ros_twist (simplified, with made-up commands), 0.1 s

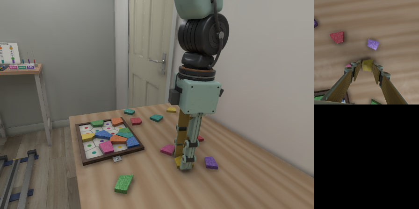R 761 44 31, 0 0 -100, -31 -95 0, 46. Camera 470 -276 356, 47 81 -37, 88 -48 7

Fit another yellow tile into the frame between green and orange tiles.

twist: {linear: {x: 0.000, y: 0.000, z: 0.000}, angular: {x: 0.00, y: 0.00, z: 0.00}}
gripper: {position: 0.040}
